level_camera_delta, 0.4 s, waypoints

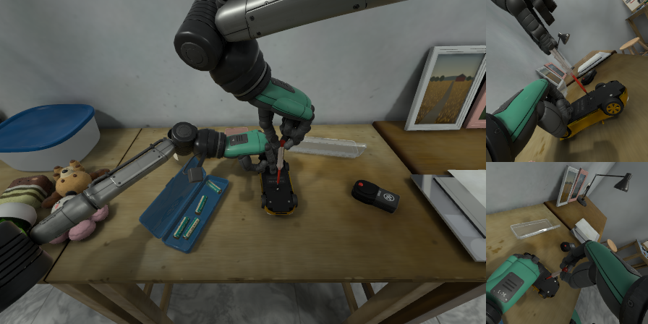R 66 237 320, 5 100 5, 97 -6 24, 3, tips 15 38 124, 24 55 126, 7 56 124, -10 43 56, -22 42 51. L 66 363 378, 59 81 6, -80 59 -6, 0, tips 21 -44 80, 18 -42 122, 6 -44 75, -10 -40 66, -22 -38 60. Base. Head 5 25. Camera 416, -2 67 75, 100 2 0

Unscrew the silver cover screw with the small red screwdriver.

R508501506496500506497t502511497i498493498m500496499r500500500l500500500 L502505501500500500500t500500500i498500500m500500500r500500501l500500500 B500500500 E499500
